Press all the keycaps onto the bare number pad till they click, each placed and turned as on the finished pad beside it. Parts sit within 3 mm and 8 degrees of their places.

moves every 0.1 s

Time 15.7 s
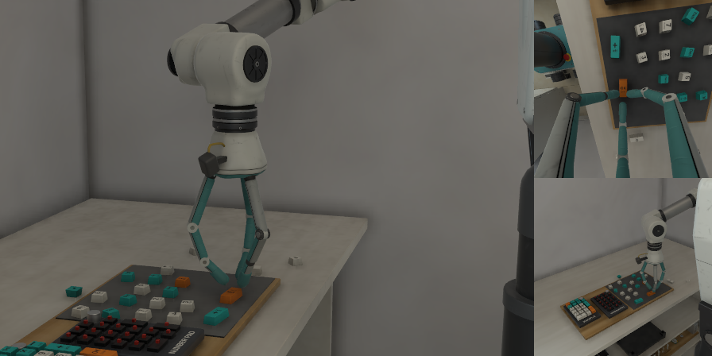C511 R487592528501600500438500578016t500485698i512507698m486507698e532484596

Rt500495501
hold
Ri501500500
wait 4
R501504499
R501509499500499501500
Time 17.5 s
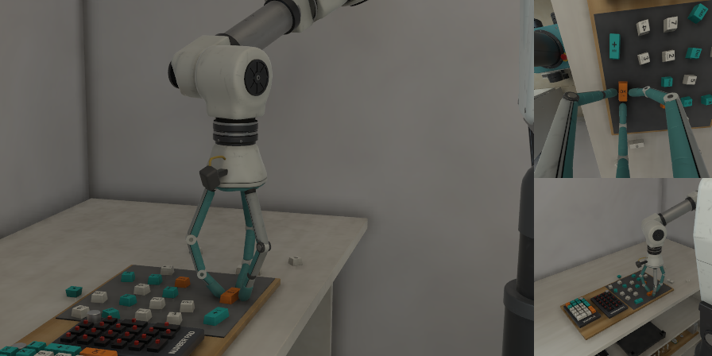C511 R487596528500600500437500578025t500481699i516510699m483510699e531486595

R501496499
R501496499
hold
hold
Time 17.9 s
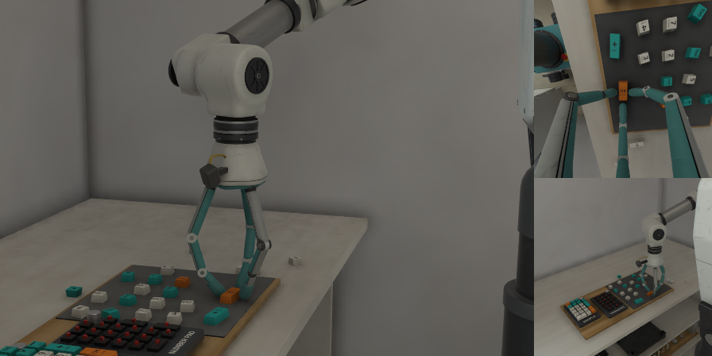C511 R487596528500600500437500578026t500480699i517510699m483510700e531486595

Rt500503500i498499500m503498500
Rt500505500i496498500m505497500
Rt500505500
Rt500504500i496498500m504498500
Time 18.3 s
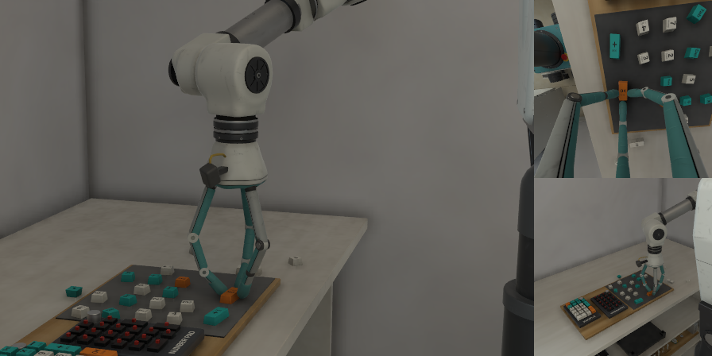C511 R487596528500600500437500578017t500485700i514508700m488507700e532486595

Rt500504499i495497498m505497498
Rt500505498i493495497m507496497
Rt500506498i492495497m507496497
Ri493495498m506497498
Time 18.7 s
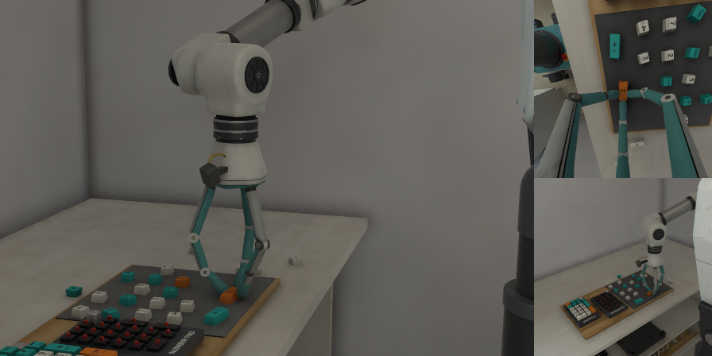C511 R487596528500600500437500578013t500486699i512508699m490506699e531486595

hold
Rt500504499i495496498m503498499
hold
Ri495495498
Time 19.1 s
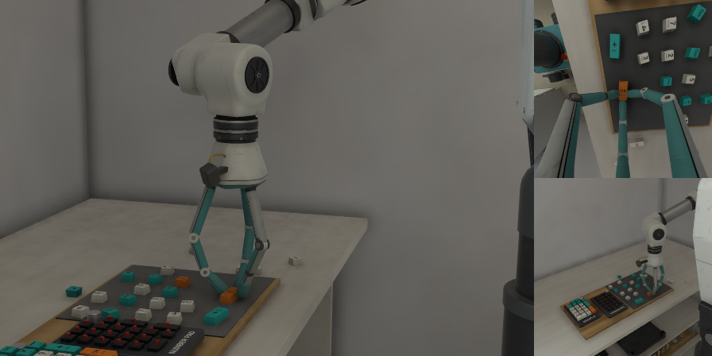C511 R487596528500600500437500578013t500486699i512508699m490506699e531486595

hold
R501493499
R501481499e503489503
R497476492500508500500
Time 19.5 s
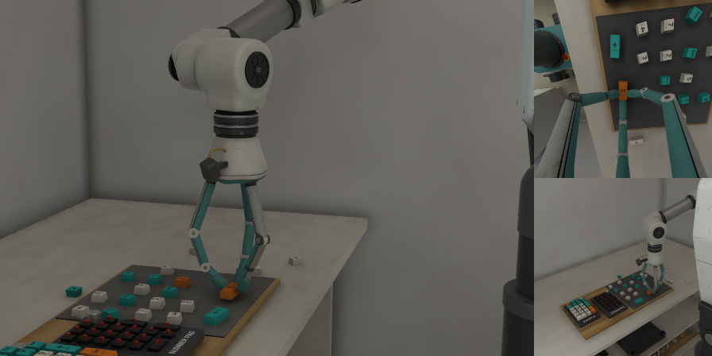C511 R487593528500600500437500578013t500486699i512507699m490506699e532485596

R492480478500521500500
R487488463500536500500
R482494451501548500500
R480494444501556500500
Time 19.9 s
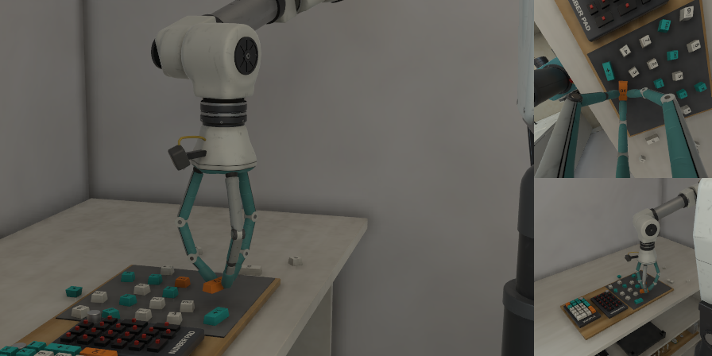C511 R483589517500600500471500596013t500486699i512507699m490506699e525485591

R478490441500560501500e458512463
R478489440500561502500t500505499i494494498m504498499
R478492440500561502500t500506499m505498499
R480497444500556502500t500506498
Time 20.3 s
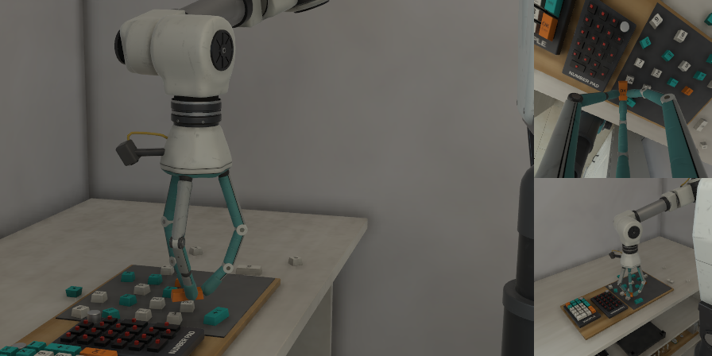C511 R476586498499600501537499593013t500487700i513507699m490506699e511489578

R483501452499549502500i493494497
R488503465499536501500
R494502480499521501500
R498501491
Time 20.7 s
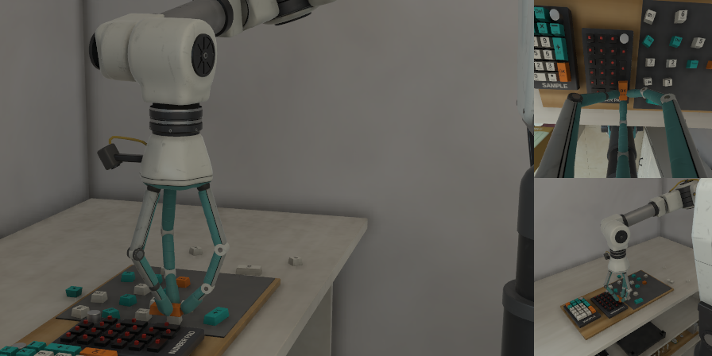C511 R472587488499600501569500573013t500487699i513507699m490506699e504494568

hold
hold
hold
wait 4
R501503499501502500500
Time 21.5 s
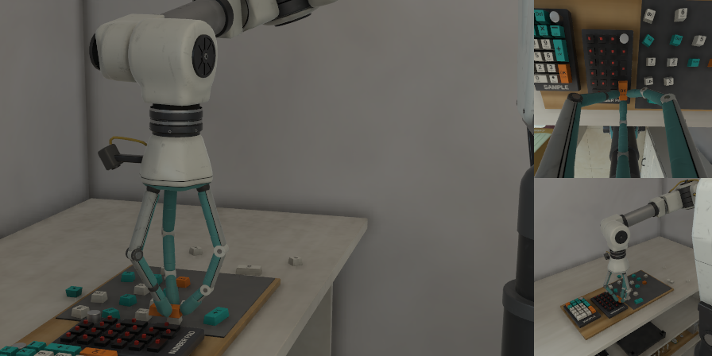C511 R472588488499600501570500572013t500487699i513507699m490506699e503494567

R501507499501503500500
R501509499501503500500
R500507499t500504499i495496498m503497499
R500504499t500501500i498499500m501499500
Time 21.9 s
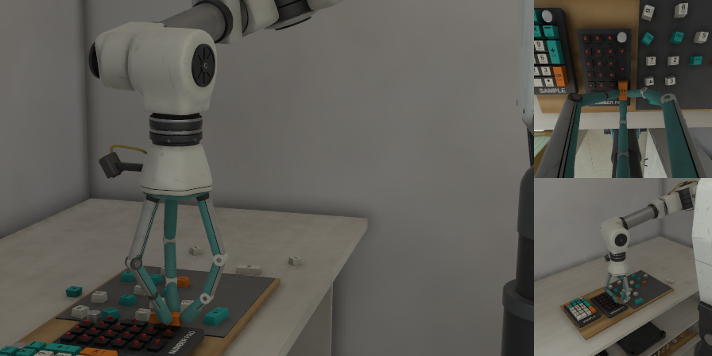C511 R472590488499600502572500570013t500486699i512507699m490506699e503495567

Rt500499500i501500500m500501500
Rt500499500i501501500m499501500
Rt500498500i502501500m498501500
Rt500498500i502501500m498501500
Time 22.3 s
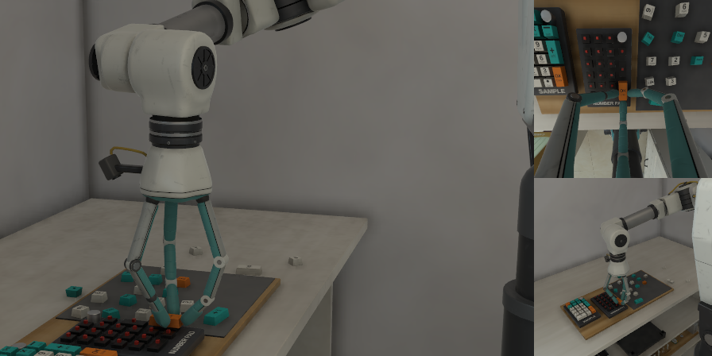C511 R471591488499600502572500570017t500484699i514508700m489507699e503495567

Rt500497500i503501500m497502500
Ri502501500
Rm497502500
Rm497501500
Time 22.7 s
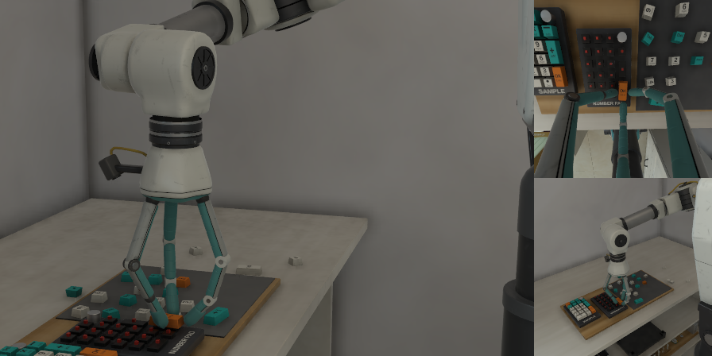C511 R471591488499600502572500570023t500482699i516509700m485509700e503495567

hold
hold
R501492498
R501486499t500503500i497498500m503498500
R498486499t500505500i495497500m504497500
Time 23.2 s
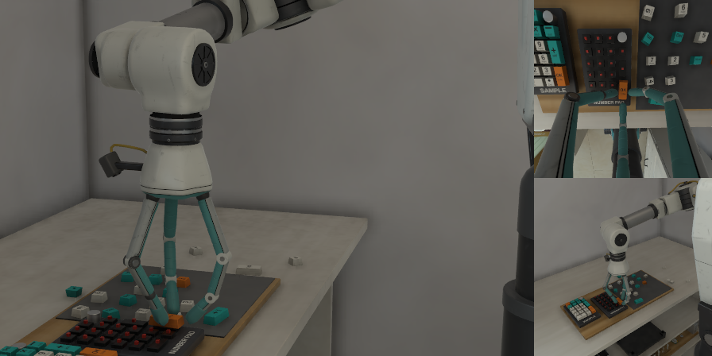C511 R472589487499600502572500570023t500482699i516509700m484509700e503495567

R495491500499500499500t500505500m504497500
R493496501t500505500i495497500m505498500
R493499502499500499500t500505500i495497500m505498500
R496501501t500505500i495497500m505498500
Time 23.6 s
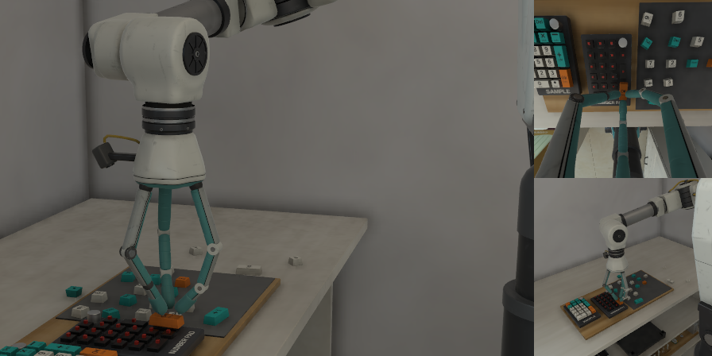C511 R470587488500600501572500570009t500489699i510505700m490506700e503494567

R498502500t500505500i495497500m504497500
R499505499t500505500i495497500m504497500
R500508499t500505500i496497500m504497500
R500513499t500502499i497498498m503499499
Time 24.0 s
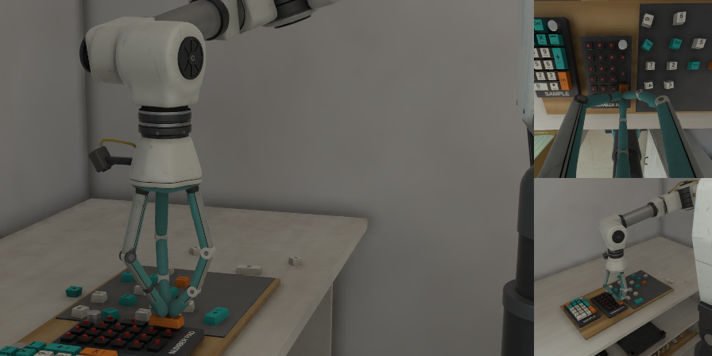C511 R469588488500600500572500570000t500494700i505503700m494503700e503495567

R501516499t500505498i493496497m507496497
R501516499t500510496i487492495m513493495
Rt500515495i481488492m519489492
Rt500514495i481488492
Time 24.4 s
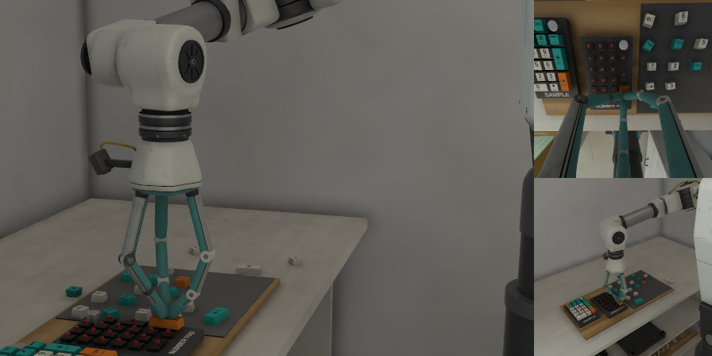C511 R469589488499600500572501570000t500496699i504504699m495504698e503495567

hold
hold
R502501500
R504491502500499499500i482488493m517489493e502492506
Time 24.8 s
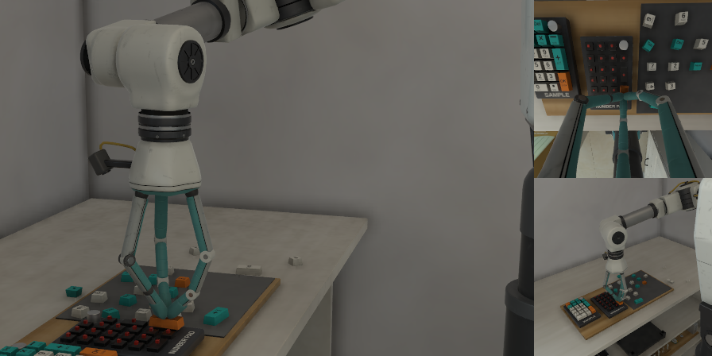C511 R469589488499600500572500570000t500496699i504503699m496503698e503495566

R510490509500493499500t500506497i489492495m510493495
R518491518500486500500t500494500i503501499m498501499
R526494528500479500500t500486500i512506500m489506500
R530499533500476500500t500487501i512507501m488507501
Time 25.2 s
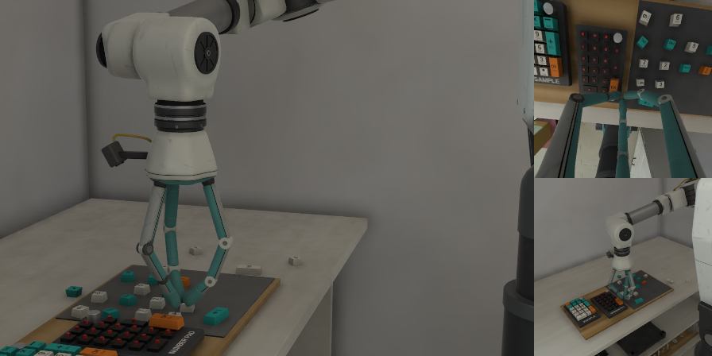C511 R474587494500600500560500580012t500486699i510506699m490506698e506492572

R529509532500477500500t500491501
R525518526500481500500
R517517516500487500500
hold
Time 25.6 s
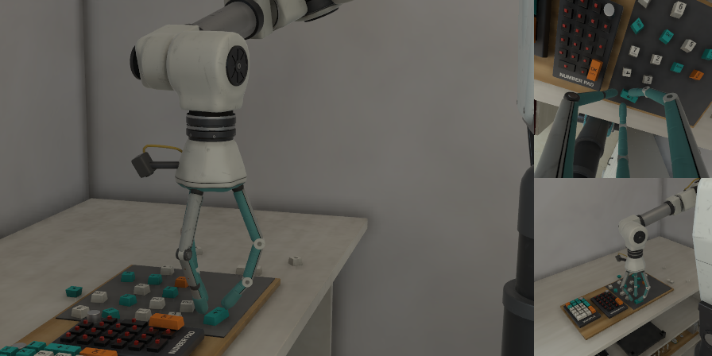C511 R481592503499600500543501590025t500481700i516509700m483509699e514492580

hold
hold
hold
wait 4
R500504499501499499500
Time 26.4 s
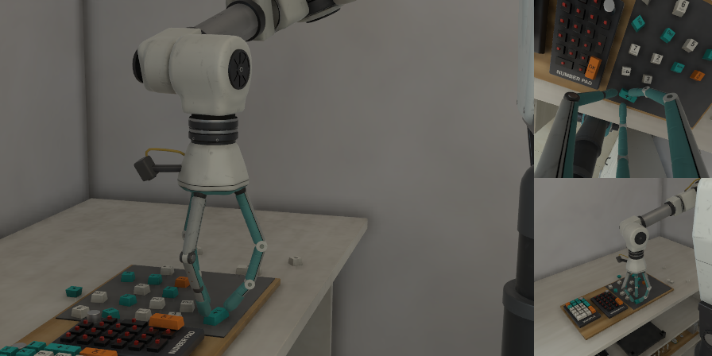C511 R481592503500600500542500591025t500481700i516509700m483509699e514492581

R500509500501498499500
R500510500
R500508499
hold
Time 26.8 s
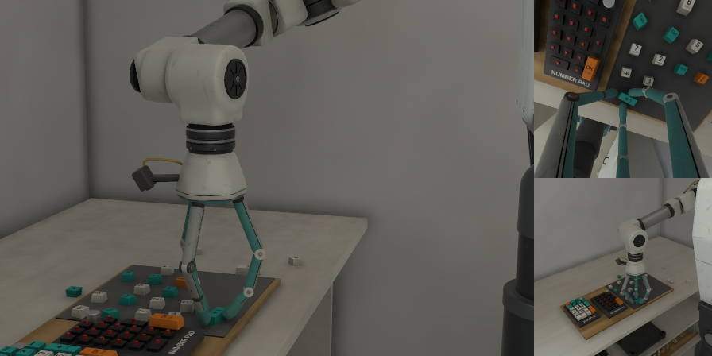C511 R481595503501600500540499592025t500481700i516509700m483509699e514494580

hold
hold
Rt500503500i497498500m502499500
Rt500505500i495497500m504498500
Rt500505500
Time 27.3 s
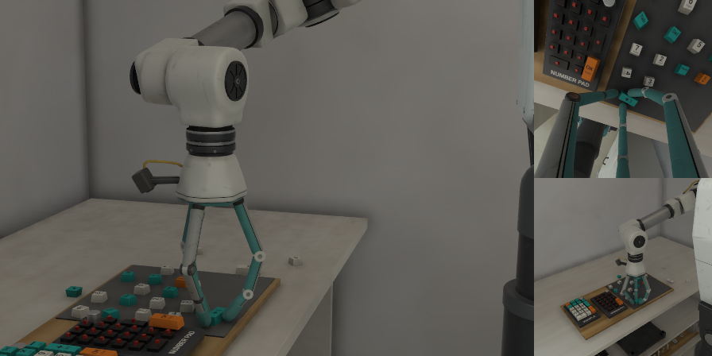C511 R481596503500600500540499592020t500484700i514508700m485509699e514494580

Rt500504500m504498500
Rt500502499i496498498m503498499
Rt500504498i493496497m506497498
hold
